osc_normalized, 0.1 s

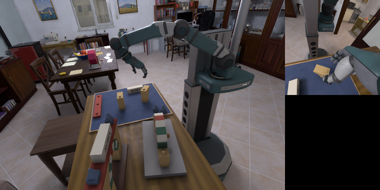R -75 -505 230, -38 12 -91, 68 70 -19, 56, tips 15 11 124, 21 83 126, 4 83 125. Base. Camera 758 -650 589, -84 15 -53, 23 97 -9

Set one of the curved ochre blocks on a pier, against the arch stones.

[-0.001, 0.028, -0.061, 0.034, -0.042, 0.052, -0.19, 0.000, 0.000, 0.000, 0.000, 0.000, 0.000, 0.000, 0.000, 0.000, 0.000, 0.000, 0.000]
